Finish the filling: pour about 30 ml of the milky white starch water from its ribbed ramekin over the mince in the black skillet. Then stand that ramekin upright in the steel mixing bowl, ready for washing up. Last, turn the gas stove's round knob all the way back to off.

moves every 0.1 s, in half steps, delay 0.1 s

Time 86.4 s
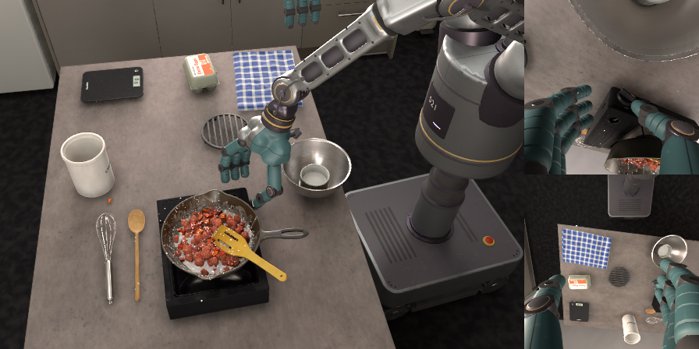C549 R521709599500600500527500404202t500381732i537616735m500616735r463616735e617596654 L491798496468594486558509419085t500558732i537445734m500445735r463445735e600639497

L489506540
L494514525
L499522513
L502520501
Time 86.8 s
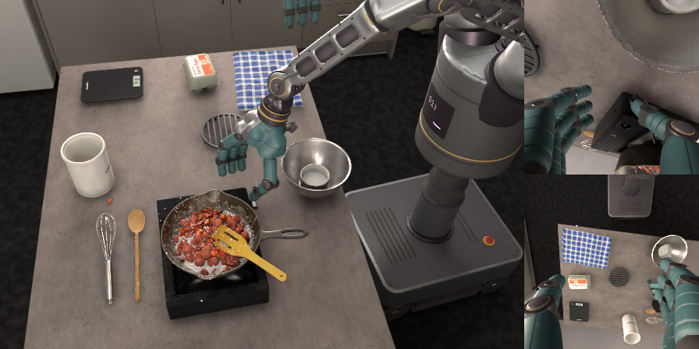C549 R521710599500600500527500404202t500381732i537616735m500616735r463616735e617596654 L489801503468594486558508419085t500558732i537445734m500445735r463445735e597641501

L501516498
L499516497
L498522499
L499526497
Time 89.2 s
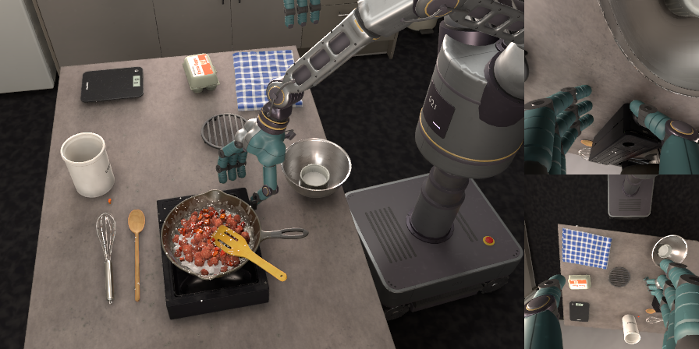C549 R521710600500600500527500404202t500381732i537616735m500616735r463616735e616596654 L489810504468594486560508420083t500556732i537445734m500445735r463445735e592646506

L506458499
L507440493
L511438479t500513500
R506496499 L512446465t500510500
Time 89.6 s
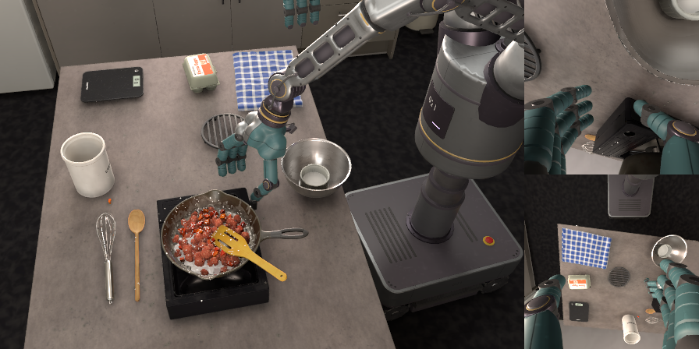C549 R521710599500600500528500404202t500381732i537616735m500616735r463616735e617596654 L489804506467593487559510420091t500564733i537445734m500445735r463445735e595642504

L515466446t500509500
L515486431t500508500
L513504435t500494499
L511508448t500488499
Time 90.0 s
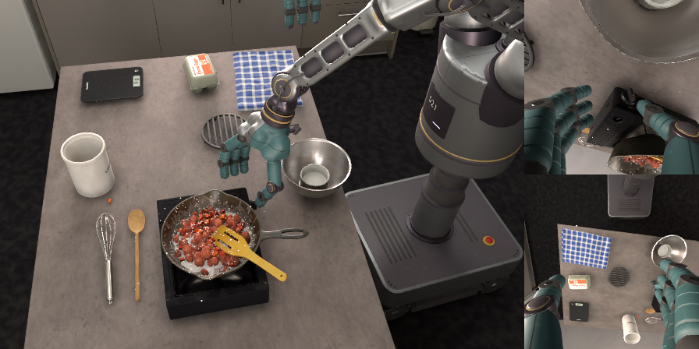C549 R521710599500600500527500404202t500381732i537616735m500616735r463616735e617596654 L491797496467594487558509419098t500572733i537445734m500445735r463445735e600638498

R503496502 L506518471t500488499
L502528489
L500530500
R502498501 L500524500
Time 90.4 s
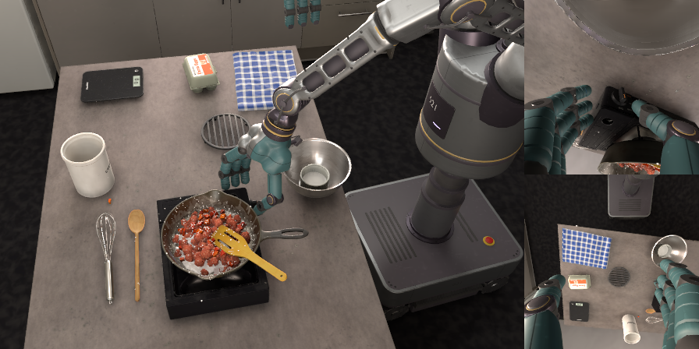C549 R521709599500600500527500404202t500381732i537616735m500616735r463616735e617596654 L492802490468594487558509419086t500560732i537445734m500445735r463445735e600641494

L500510500
hold
hold
hold
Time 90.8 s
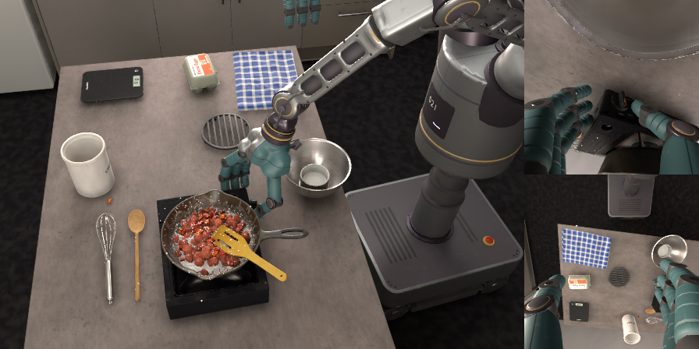C549 R521710599500600500527500404202t500381732i537616735m500616735r463616735e617596654 L492805490468594487558509419086t500559732i537445734m500445735r463445735e598643495

L503496499
hold
hold
hold
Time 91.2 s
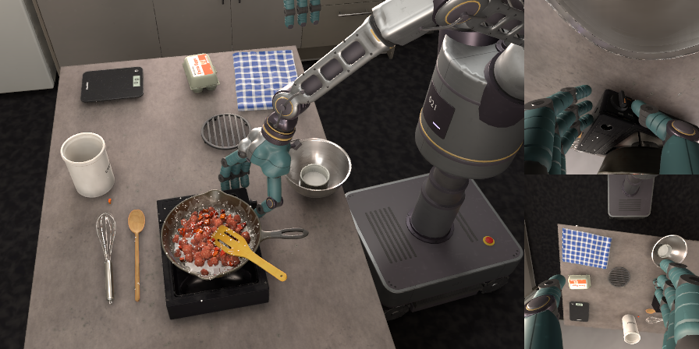C549 R521709599500600500527500404202t500381732i537616735m500616735r463616735e617596654 L492805490467594487558509419086t500559732i537445734m500445735r463444735e598643495

hold
hold
hold
Lt500496500i500504500m500504500
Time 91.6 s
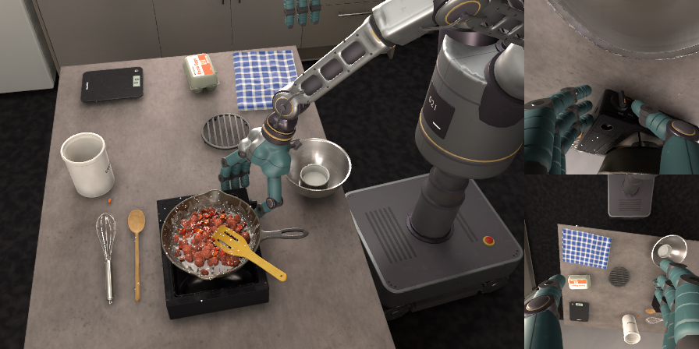C549 R521709599500600500527500404202t500381732i537616735m500616735r463616735e617596654 L492805490467594487558509419086t500559732i537445734m500445735r463444735e598643495

Lt500495500i500505500m500505500
Lt500495500i500505500m500505500
Lt500495500i500505500m500505500
Lt500495500i500505500m500505500
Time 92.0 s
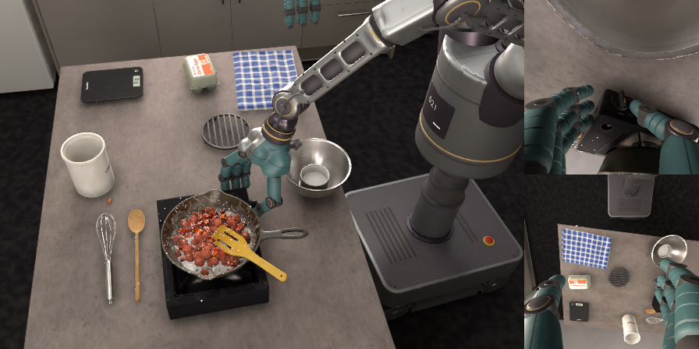C549 R521709599500600500527500404202t500381732i537616735m500616735r463616735e617596654 L492805490467594487558509419077t500555732i537450735m500449735r463444735e598643495

Lt500495500i500505500m500505500
Lt500495500i500505500m500505500
Lt500500501i500505500m500505500
Lt500501500i500505500m500505500
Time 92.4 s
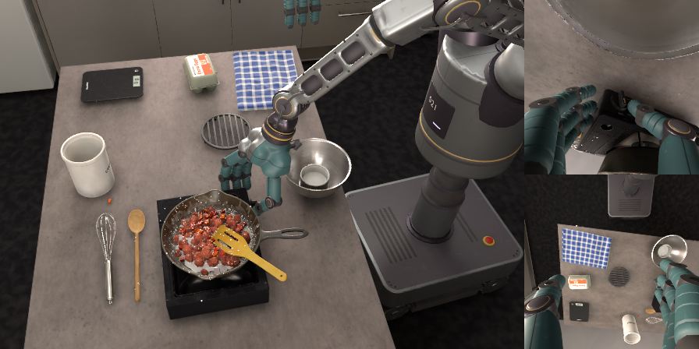C549 R521709599500600500527500404202t500381732i537616735m500616735r463616735e617596654 L492805490467594487558509419066t500550732i537456735m500455735r463444735e598643495

Li500505500m500505500
Li500505500m500505500
Li500505500m500505500
Li500505500m500505500
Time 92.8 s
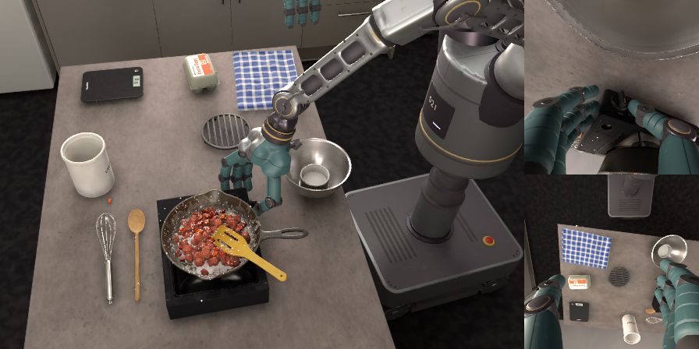C549 R521709599500600500527500404202t500381732i537616735m500616735r463616735e617596654 L492805490467594487558509419062t500551732i537462734m500461735r463444735e598643495

Li500505500m500500499
Li500505500m500499500
Li500505500
Li500505500
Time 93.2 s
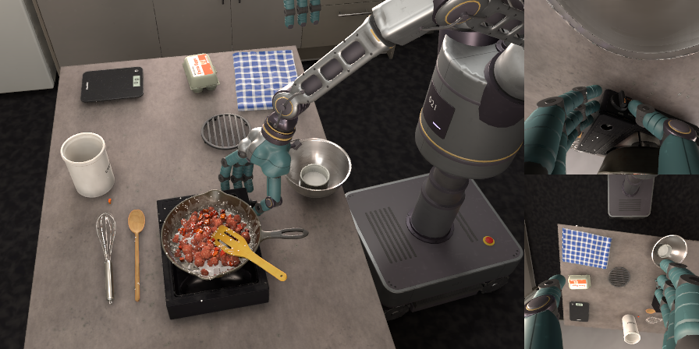C549 R521709599500600500527500404202t500381732i537616735m500616735r463616735e617596654 L492805490467594487558509419062t500552732i537468734m500461735r463444735e598643495

Li500505500
Li500505500
Li500505500
Li500505500
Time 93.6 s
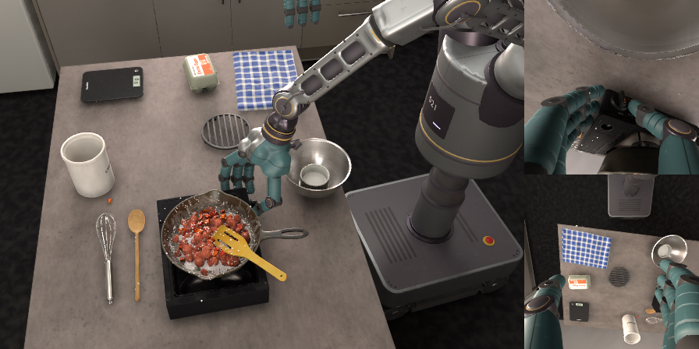C549 R521709599500600500527500404202t500381732i537616735m500616735r463616735e617596654 L492805490467594487558509419062t500552732i537474734m500461735r463444735e598643495

Li500505500
Li500505500
Li500505500
Li500505500
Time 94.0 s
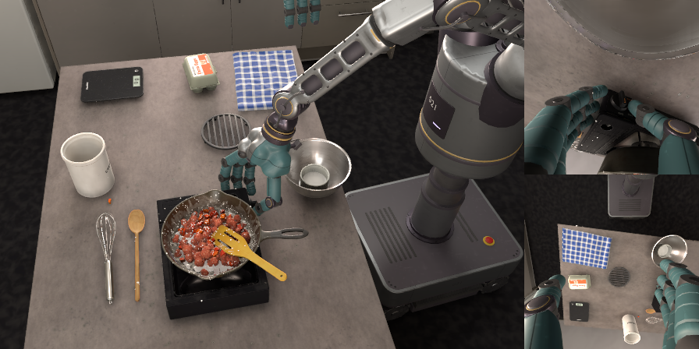C549 R521709599500600500527500404202t500381732i537616735m500616735r463616735e617596654 L492805490467594487558509419062t500552732i537480734m500461735r463444735e598643495

Li500505500
Li500505500
Li500505500
Li500505500
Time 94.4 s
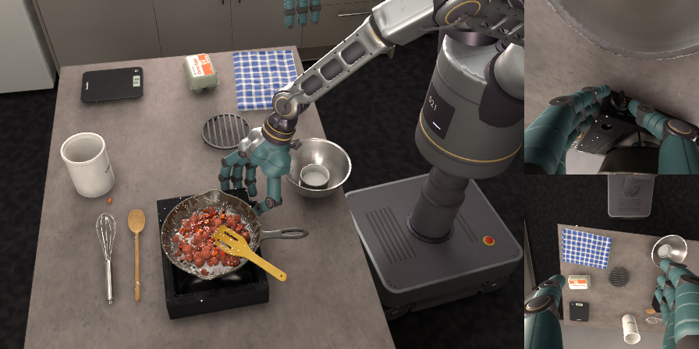C549 R521709599500600500527500404202t500381732i537616735m500616735r463616735e617596654 L492805490467594487558509419062t500552732i537486735m500461735r463444735e598643495

Lt500497500i500501500m500502500r500502500
Lt500488497i500504497m500507498r500507499
Lt500479495i500508496m500511497r500511498
Lt500475493i500509495m500513496r500513497
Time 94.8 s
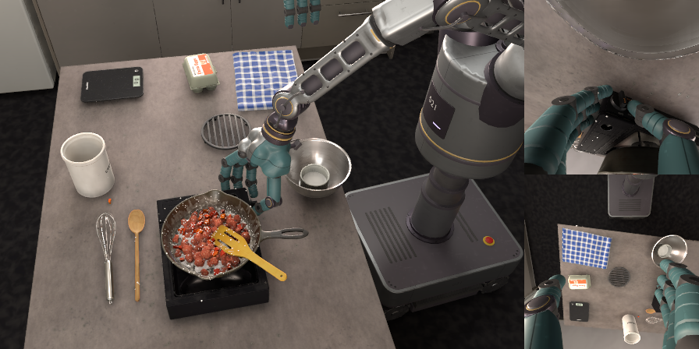C549 R521709599500600500527500404202t500381732i537616735m500616735r463616735e617596654 L492805490467594487558509419058t500549731i537491733m500462734r463445735e598643495

Lt500477494i500506497r500513498
Lt500477494i500505499m500515496r500515498
hold
hold
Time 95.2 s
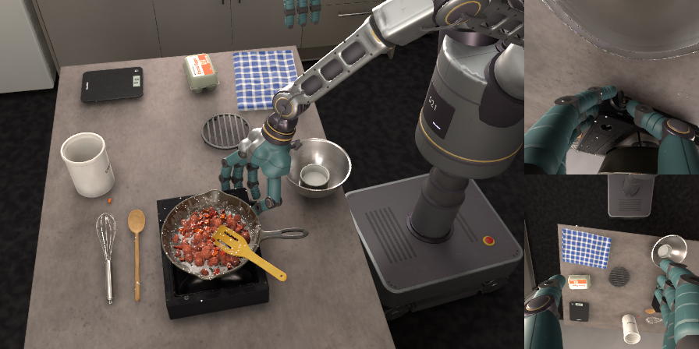C549 R521709599500600500527500404202t500381732i537616735m500616735r463616735e617596654 L492805490468594487558508419056t500547731i537499730m500462734r463446734e598643495

hold
hold
hold
hold
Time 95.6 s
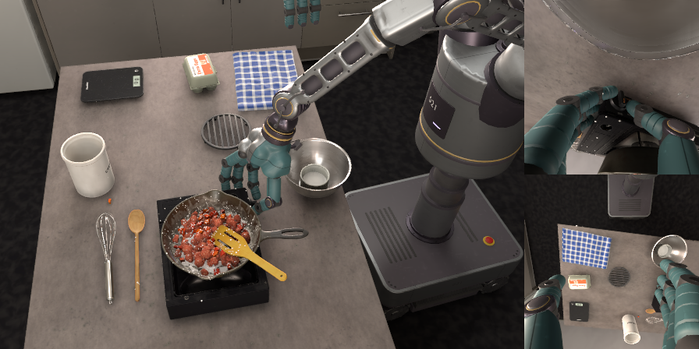C549 R521709599500600500527500404202t500381732i537616735m500616735r463616735e617596654 L492805490468594487558508419056t500547731i537501730m500462734r463446734e598643495

hold
hold
hold
hold
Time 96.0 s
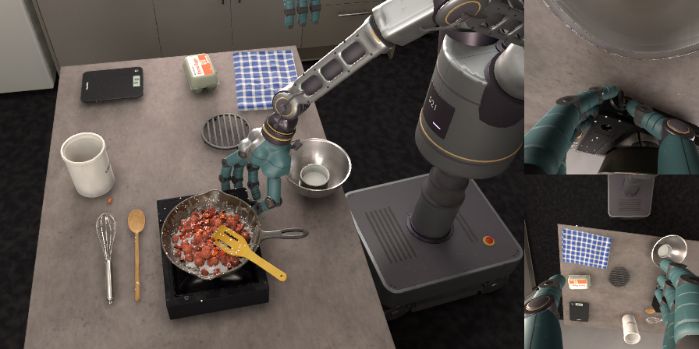C549 R521709599500600500527500404202t500381732i537616735m500616735r463616735e617596654 L492805490468594487558508419056t500547731i537501730m500462734r463446734e598643495

hold
hold
hold
Lt500479495m500514497r500514498
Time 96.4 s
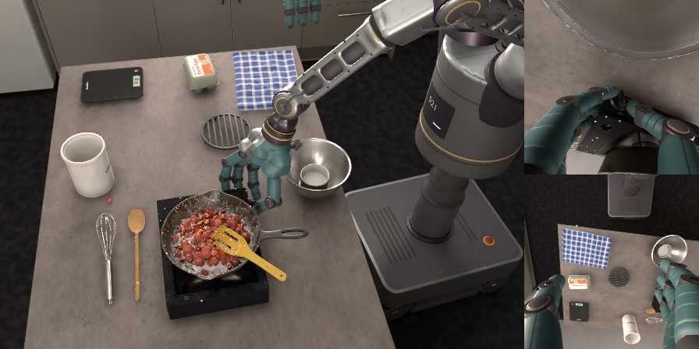C549 R521709599500600500527500404202t500381732i537616735m500616735r463616735e617596654 L492805490468594487558508419056t500547731i537501730m500462734r463446734e598643495

Lt500491498m500506499r500506499
Lt500501500m500499500r500499500
Lt500501500i500499500
Lt500501500i500498500m500498500r500498500
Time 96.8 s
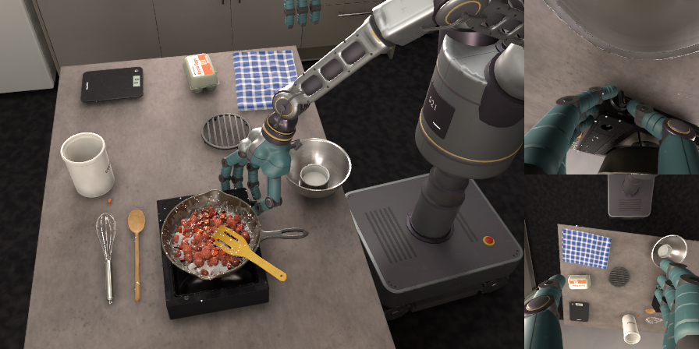C549 R521709599500600500527500404202t500381732i537616735m500616735r463616735e617596654 L492805490468594487558508419059t500549731i537501730m500461735r463445734e598643495

Lt500501500i500497500m500498500r500498500
Lt500501500i500497500m500498500r500498500
hold
Lr500501500
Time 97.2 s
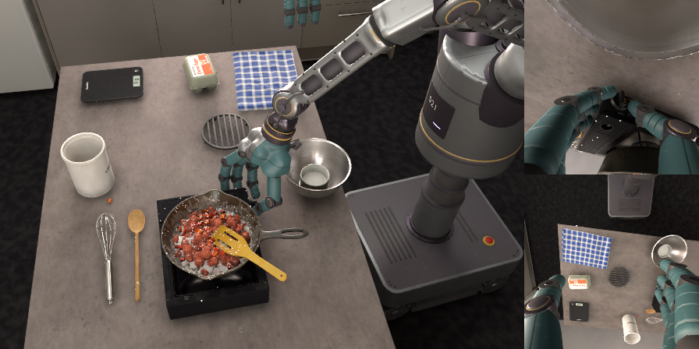C549 R521709599500600500527500404202t500381732i537616735m500616735r463616735e617596654 L492805490467594487558509419063t500551731i537498730m500459735r463443734e598643495

Lr500502500
Lt500500499r500504500
Lr500504500
Lr500504500
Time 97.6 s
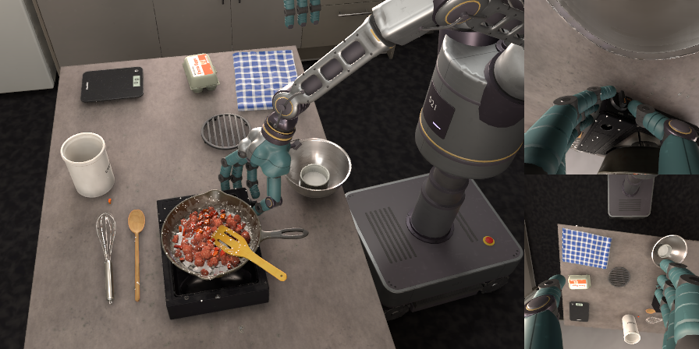C549 R521709599500600500527500404202t500381732i537616735m500616735r463616735e617596654 L492805490467594487558509419063t500551731i537497730m500459735r463444734e598643495

Lr500504500
Lr500504500
Lr500505500
Lt500499500
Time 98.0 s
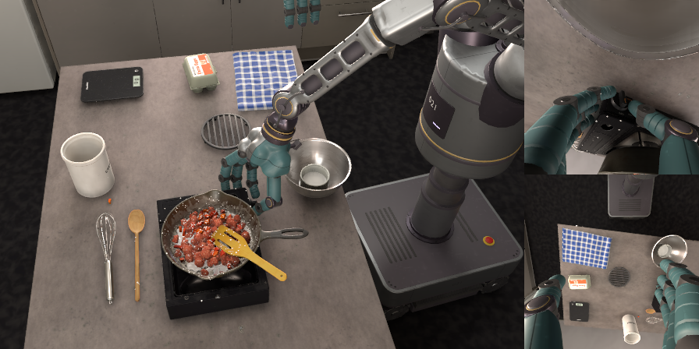C549 R521709599500600500527500404202t500381732i537616735m500616735r463616735e617596654 L492805490467594487558509419064t500551731i537497730m500459735r463446735e598643495

L504496498
Lr500505499
Lr500506499
Lt500499501
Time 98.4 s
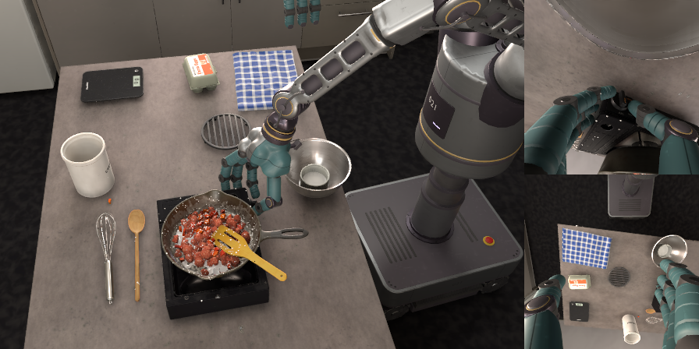C549 R521709599500600500527500404202t500381732i537616735m500616735r463616735e617596654 L492804490467594487558509419064t500551731i537497730m500459735r463447735e598643495

hold
Lr500507499
hold
Lt500499500
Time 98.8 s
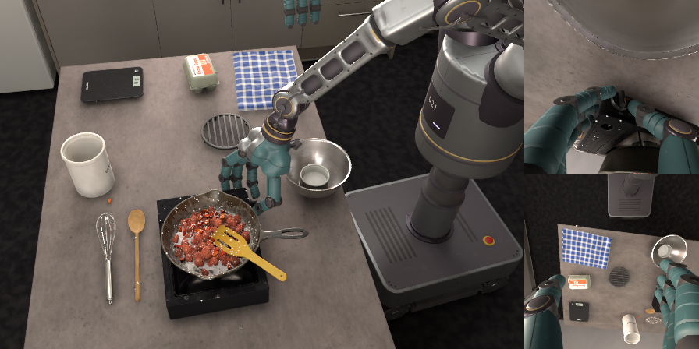C549 R521709599500600500527500404202t500381732i537616735m500616735r463616735e617596654 L492804490467594487558509419063t500551732i537497730m500459735r463447735e598643495

L504494500r500508499
L508492503500498500500
L508490505r500508498
L508490505t500499499
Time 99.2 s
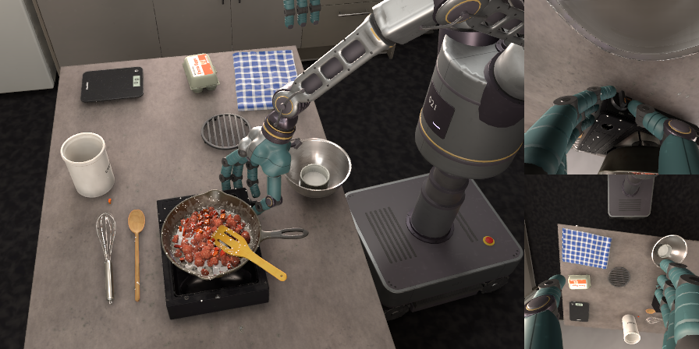C549 R521710599500600500527500404202t500381732i537616735m500616735r463616735e617596654 L492804491468594487558508419063t500551732i537497730m500459735r463448735e599642495

L505492503
Lt500499500
Lt500498500
Lt500497500r500504500
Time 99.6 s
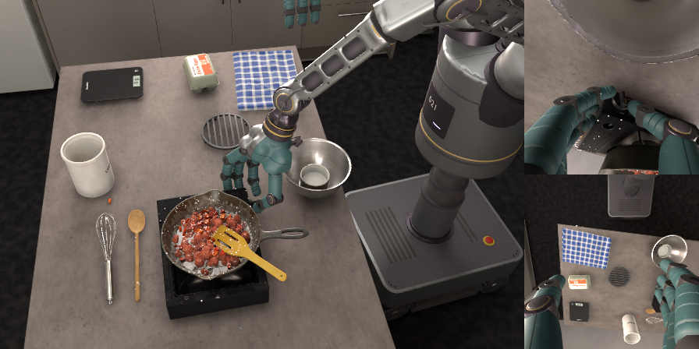C549 R521709599500600500527500404202t500381732i537616735m500616735r463616735e617596654 L493803491468594486558508419062t500550731i537497730m500459735r463451734e599641496

Lt500496500r500503500
hold
Lt500496500r500502500
L503496499t500502501i500494505m500504500r500501500
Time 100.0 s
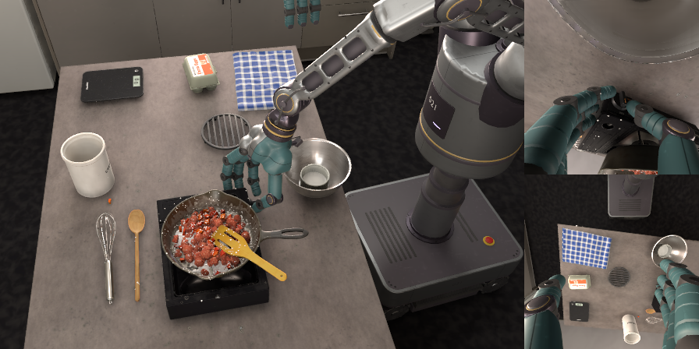C549 R521709599500600500527500404202t500381732i537616735m500616735r463616735e617596654 L493803491468594487558508419060t500547731i537497730m500459735r463451734e599641496

Lm500505500r500500501
L503496499500498500500m500505500
Lm500505500
Lm500505500r500501500
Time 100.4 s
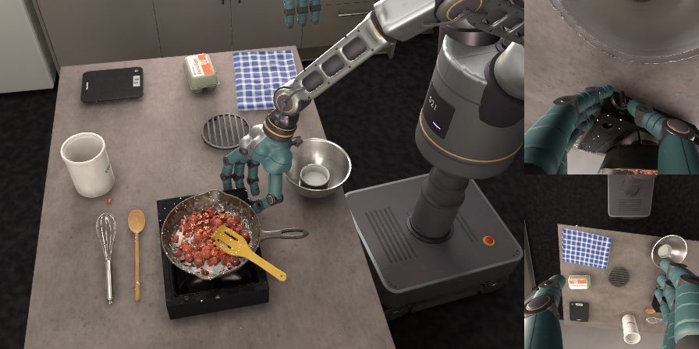C549 R521709599500600500527500404202t500381732i537616735m500616735r463616735e617596654 L493803491468594486558508419057t500549732i537492734m500463735r463449735e599641496

Lm500505500
Lt500498500i500501500m500501500r500502500
Lt500488497i500505498m500505498r500507498
Lt500479495i500510496m500510497r500512498
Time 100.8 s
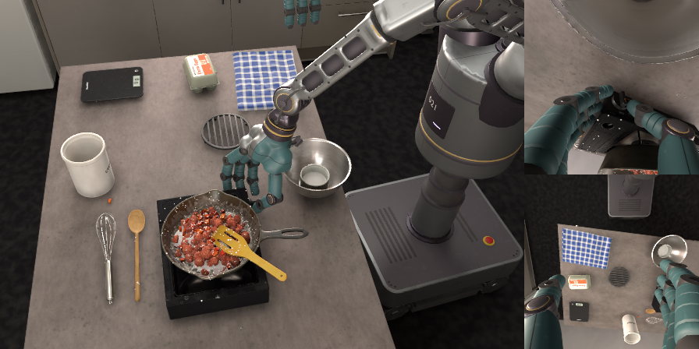C549 R521710599500600500527500404202t500381732i537616735m500616735r463616735e617596654 L493803491468594486559508420053t500548732i537492734m500467735r463449735e599641496

Lt500476493i500511495m500512496r500514497
Lm500512496r500514497
Lt500478494i500505498m500515496r500517497
hold
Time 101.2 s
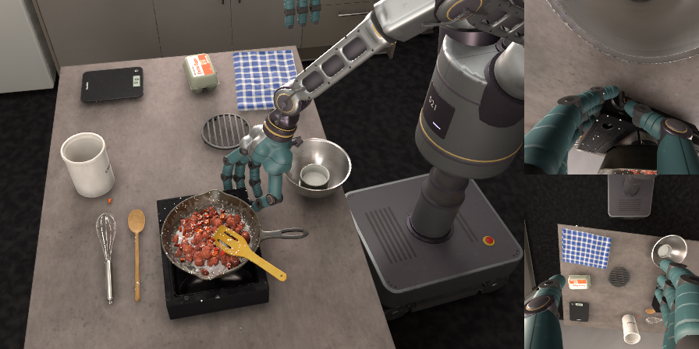C549 R521709599500600500527500404202t500381732i537616735m500616735r463616735e617596654 L493803491468594486558508419047t500543731i537503730m500467734r463450735e599641496

Lt500479494i500502500m500516496
hold
hold
hold
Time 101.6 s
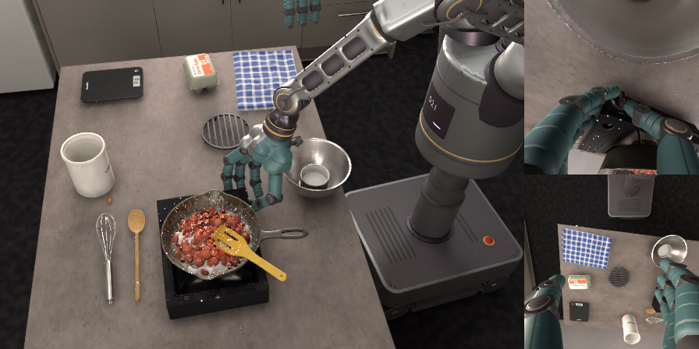C549 R521709599500600500527500404202t500381732i537616735m500616735r463616735e617596654 L493803491468594486558508419046t500542731i537505729m500468735r463451735e599641496

hold
hold
hold
hold
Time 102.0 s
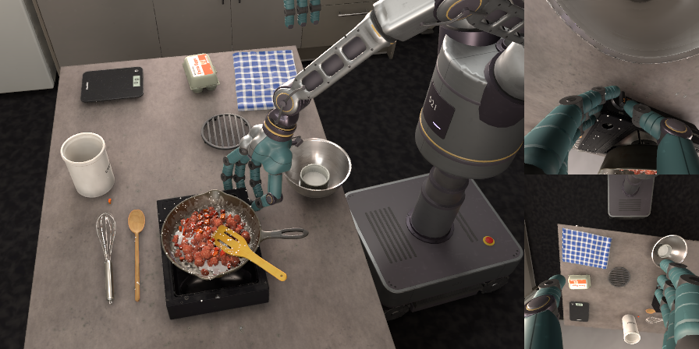C549 R521709599500600500527500404202t500381732i537616735m500616735r463616735e617596654 L493803491468594486558508419046t500542731i537505729m500468735r463451735e599641496

hold
hold
hold
hold
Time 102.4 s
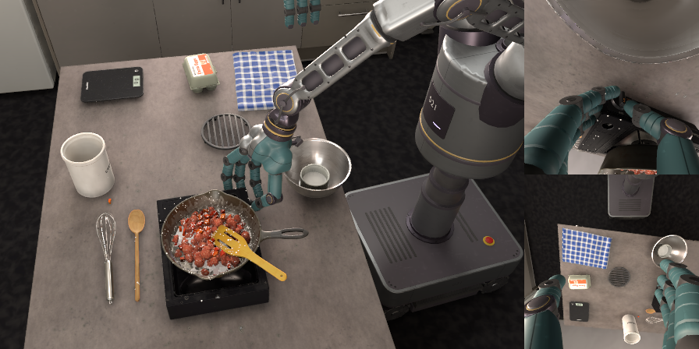C549 R521709599500600500527500404202t500381732i537616735m500616735r463616735e617596654 L493803491468594486558508419046t500542731i537505729m500468735r463451735e599641496

hold
hold
Lt500490498m500508498r500508499
Lt500499500m500501500r500501500
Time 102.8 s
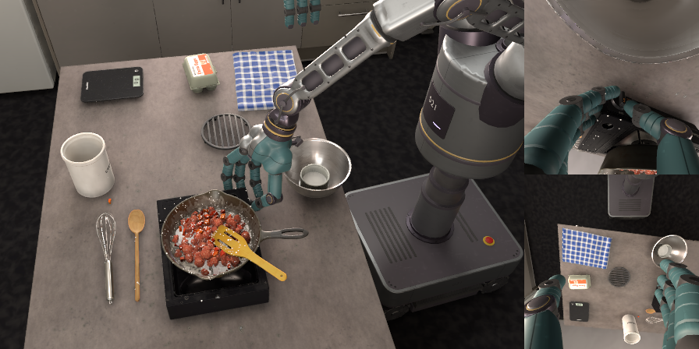C549 R521709599500600500527500404202t500381732i537616735m500616735r463616735e617596654 L493803491468594486558508419046t500542731i537505729m500468735r463451735e599641496

Lt500501500i500499500m500499500r500499500
Lt500501500i500498500m500498500r500498500
Lt500502500i500497500m500498500r500498500
Lt500503500i500496501m500497500r500498500
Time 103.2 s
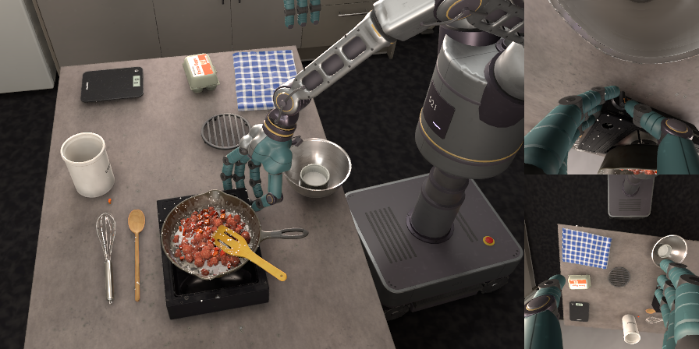C549 R521709599500600500527500404202t500381732i537616735m500616735r463616735e617596654 L493803491468594486559508419050t500544731i537504729m500466735r463448735e599641496

Lt500510500i500483502m500489499r500492499
Lt500518500i500475503m500484499r500487499
Lt500517501i500468504m500485500r500488500
Lt500508500i500468503m500491500r500495500
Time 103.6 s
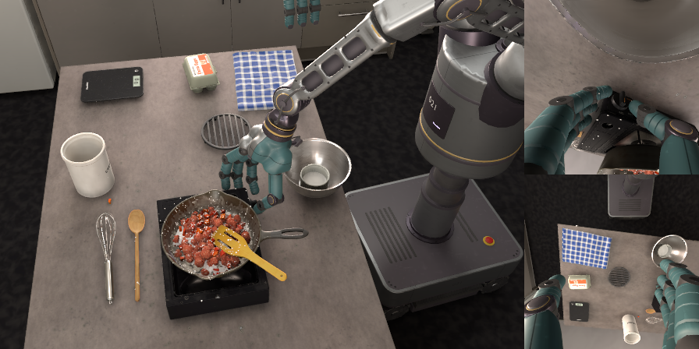C549 R521710599500600500527500404202t500381732i537616735m500616735r463616735e617596654 L493803491468594486559508420075t500557731i537484732m500453734r463439734e599641496

Lt500500501i500472502r500501500
Lt500496500i500479501r500503500
Lt500495500r500504500
Lt500496500i500494500r500504500
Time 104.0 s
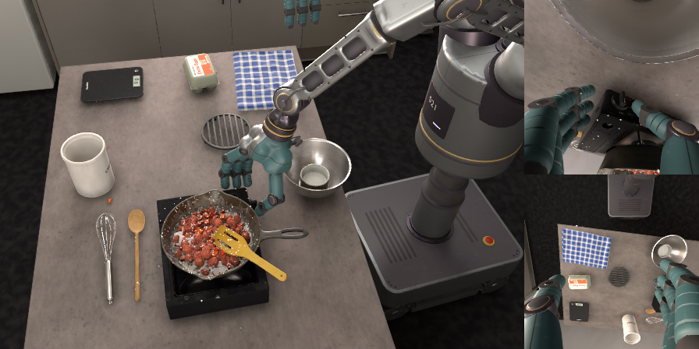C549 R521709599500600500527500404202t500381732i537616735m500616735r463616735e617596654 L493803491468594486559508420084t500559732i537451735m500447735r463437734e599641496

Lr500505500
Lr500505500
L502486501r500505500
L504468500r500505500
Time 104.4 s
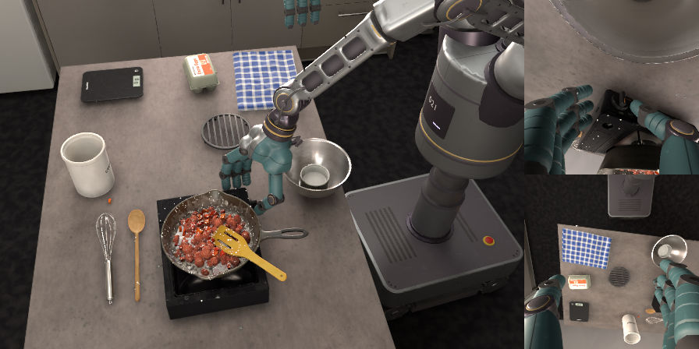C549 R521709599500600500527500404202t500381732i537616735m500616735r463616735e617596654 L493803491468594486559508420081t500556732i537447735m500447735r463443735e599641496

L506446501
L509428501
L509418501
L510416499e534470479
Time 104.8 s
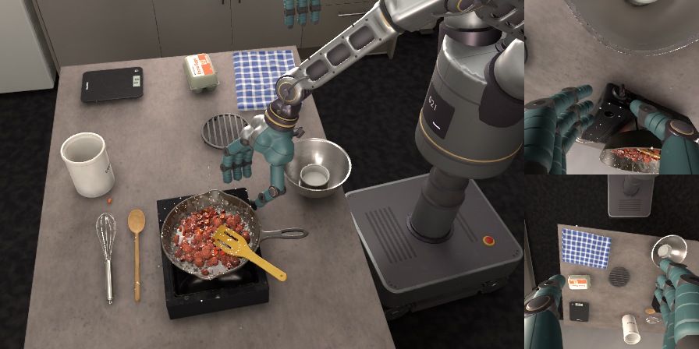C549 R521709599500600500527500404202t500381732i537616735m500616735r463616735e617596654 L494792491467593486559509420081t500556732i537447735m500447735r463447735e603636495

L510424499
L508434498
L504444500
L504454500
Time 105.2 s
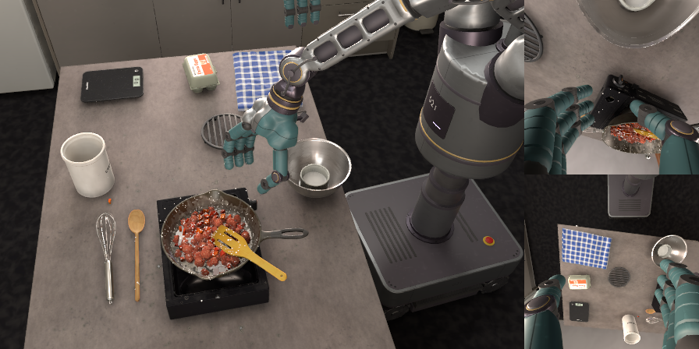C549 R521709599500600500527500404202t500381732i537616735m500616735r463616735e617596654 L495778491467594486559509420081t500556732i537447735m500447735r463447735e611628493

L503468502
L503484499
hold
hold
